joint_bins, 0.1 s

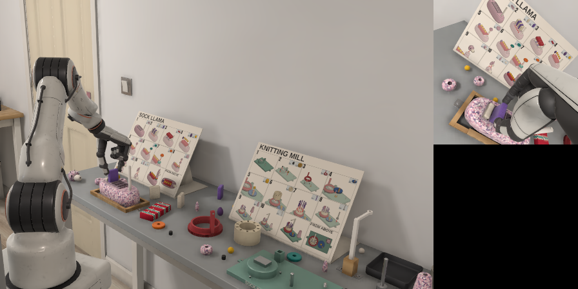R joints -29 37 82 -55 51 63, 733 273 939, -1 0 -100, 93 -37 -1, 21, tips 21 36 177, 21 94 178, 9 63 89, -15 60 80, -31 60 72. Torso joints 520. Base. Camera -669 -732 1552, 89 36 -29, 39 -92 3

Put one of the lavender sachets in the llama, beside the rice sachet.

128 130 129 126 125 132 10 128 128 128 128 128 128 128 128 128 128 128 128 128 128 128 128 128 128 128
